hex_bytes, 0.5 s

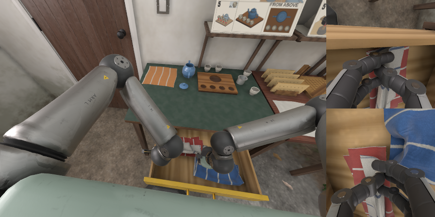R 210 647 197, 5 93 37, -11 38 -92, 0, tips 0 -3 141, 23 -3 142, 0 14 147, -23 0 143. L 4 649 223, 4 92 38, 11 -38 92, 0, tips 0 -1 141, 23 10 141, 0 -18 146, -23 -1 144. Base. Camera 1375, 0 78 62, 100 0 0

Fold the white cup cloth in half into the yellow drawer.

7FD94C858800800800FFF8008008008008008008008008008008008007F86BF88E800800800FFF800800800800800800800800800800800800800800800
